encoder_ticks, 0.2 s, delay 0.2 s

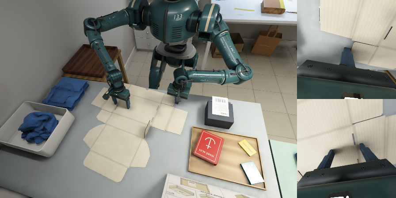R joints 100 24 -121 85 96 -60 59, 531 -125 16, 12 0 -99, 0 -100 0, 80. L joints 55 44 -65 115 68 -99 65, 394 170 12, 0 -1 -100, 2 -100 1, 0. Torso joints 352. Base. Camera 914 293 734, -52 -32 -79, -42 91 -9
3185,2319,668,3013,3143,1362,2716,80,2671,2547,1310,3356,2818,925,2788,0,352,0,0,2048

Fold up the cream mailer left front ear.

3168,2314,661,3002,3135,1376,2715,80,2672,2547,1336,3358,2848,939,2785,0,352,0,0,2048
